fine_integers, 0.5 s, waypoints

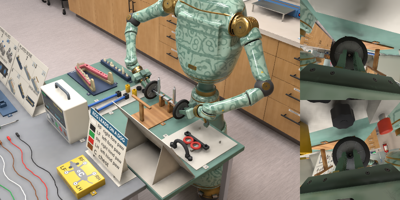R 305 -180 69, 10 87 -48, -99 12 1, 21. L 340 107 68, -11 -87 -48, 99 -13 0, 21. Base. Camera 1557 1097 1202, -58 -59 -56, -71 71 -2
30538,-18027,6909,-14564,16471,8693,2103,33986,10721,6798,16881,14827,-9966,2135,0,0,0

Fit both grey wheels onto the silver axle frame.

30696,-16734,6900,-14563,16452,8699,0,33783,9514,6881,16881,14823,-9958,0,-8,-2,0
